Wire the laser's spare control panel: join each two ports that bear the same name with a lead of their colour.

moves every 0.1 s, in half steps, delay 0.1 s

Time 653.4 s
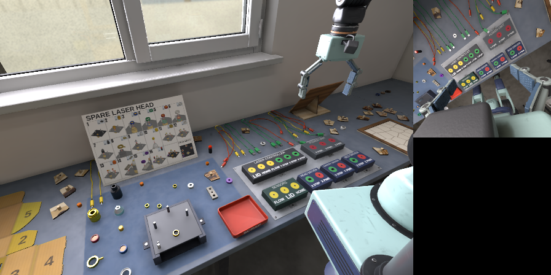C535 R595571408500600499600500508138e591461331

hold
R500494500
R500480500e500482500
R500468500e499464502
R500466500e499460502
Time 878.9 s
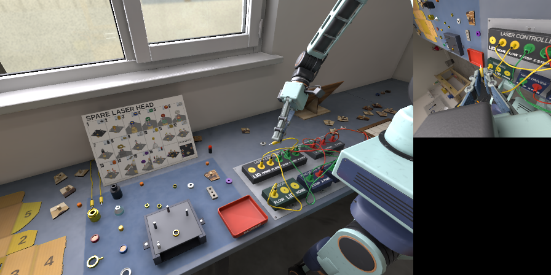C535 R559600395458571443554570547010e615474407

R552576441471506418500
R530588460481506418500
R514584475493504425500
R505568486501502438500
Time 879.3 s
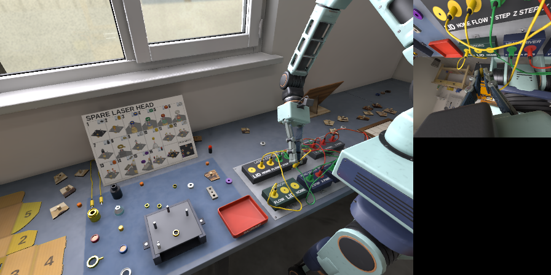C535 R571615380497565425591534525010e593486413

R502548494504500458500
R501530496504500475500
R501516498
R501508498
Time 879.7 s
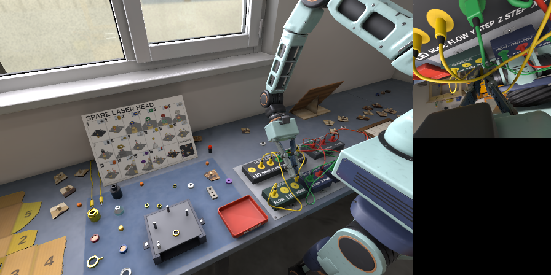C535 R572626378519563425597501525010e576498412

hold
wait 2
R500500500
R500502500
R500506500
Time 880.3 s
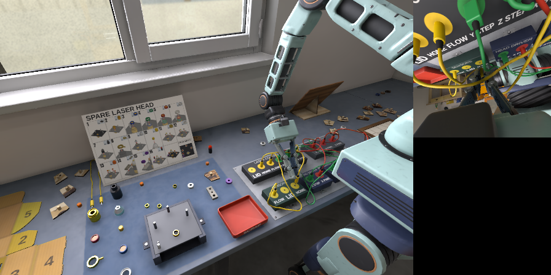C535 R572627378519563425597500525010e575499412

R500510500
R500510500
R500510500
R500510500
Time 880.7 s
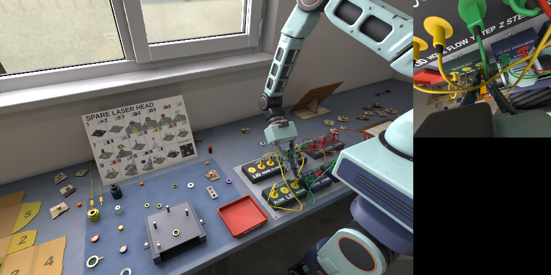C535 R572629378519563425597501525010e575500413

R500512500
R500514500
R500514500
R500516500
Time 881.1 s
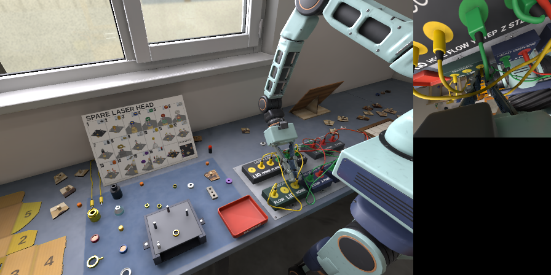C535 R572630378519563425597501525010e574502414

R500520500
R500522500
R500524500
R501526498
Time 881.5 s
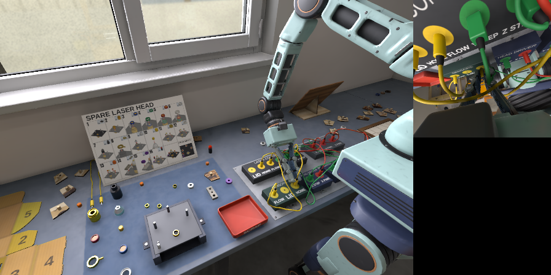C535 R572631378519562424597501525010e574504414

R501528498
R500500500500500500500
R500500500504500501500
hold
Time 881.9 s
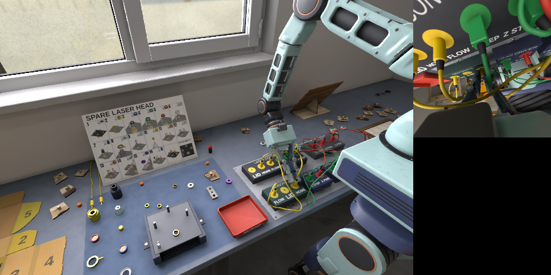C535 R572632378519561423597501525010e574505415

hold
hold
hold
R500500500503500500500
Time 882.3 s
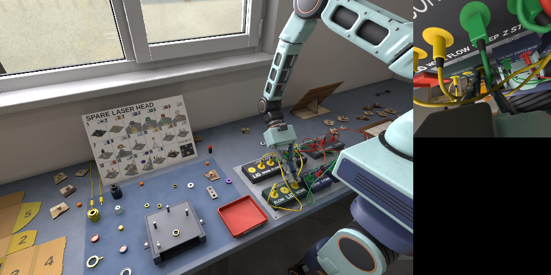C535 R572632378519562424597501525010e574504414

hold
R500498500
hold
hold
R500500500500500500500
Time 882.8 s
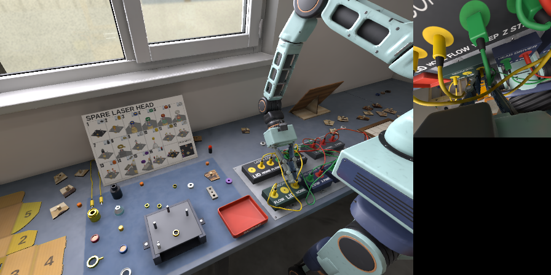C535 R572632378519563425597500525010e574504414

hold
hold
hold
R500500500500500500512
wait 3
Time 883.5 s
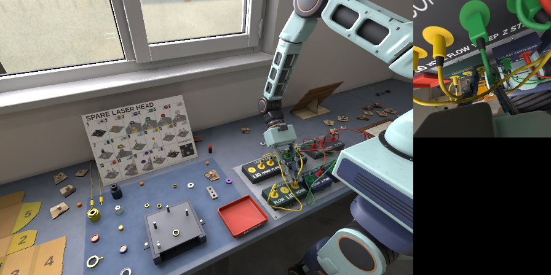C535 R572632378519563425597500525022e574504414

R499496502
R497488508
R491474516504500501500
R482454524508500503500
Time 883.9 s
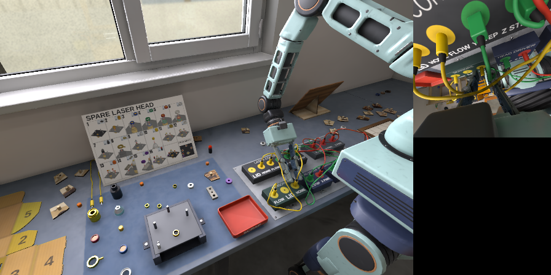C535 R571630379519563425597500525022e574503414

R472432531512498504500
R459410534521496506500
R445400536530496507500
R430402537533496510500
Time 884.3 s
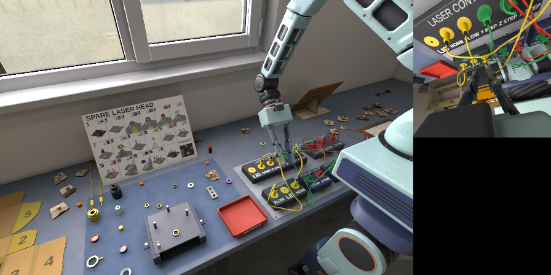C535 R564614386518574435596500527022e577487405

R414414541533494510500
R401440549533494510500
R390464553534494511500
R386482555534494511500
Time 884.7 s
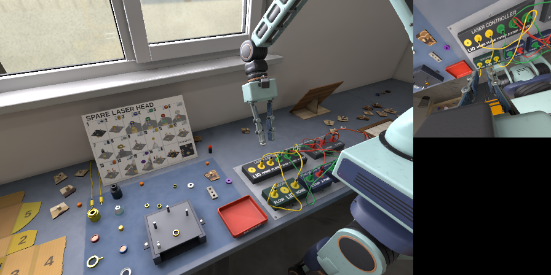C535 R545598396514589456595500531022e580472388

R385490554533494512500
R389492555533496512500
R389486555535496514500
R389480555535494514500
